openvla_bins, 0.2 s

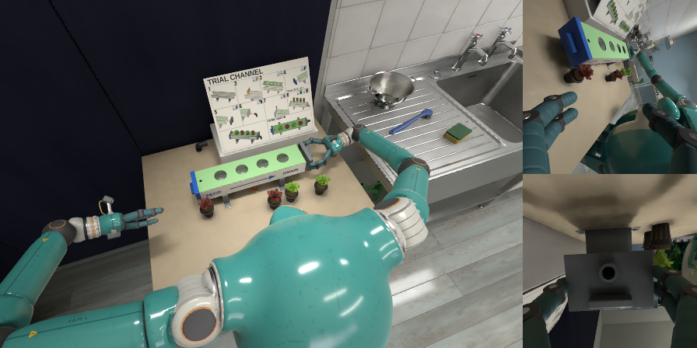R 191 -79 1086, -92 40 0, 33 75 -57, 100, tips 0 -59 146, 12 58 147, -12 58 147. L -327 125 803, 82 -13 56, 50 -34 -80, 83, tips 0 51 146, 12 -49 147, -12 -49 147. Base. Camera 933, -2 -59 -81

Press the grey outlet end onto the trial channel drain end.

128 128 128 128 128 128 172 128 127 128 128 128 128 128 128 128 128 128 128 128 128 128 168 128 128 128 128 128 128 128 128 128 128 128 128
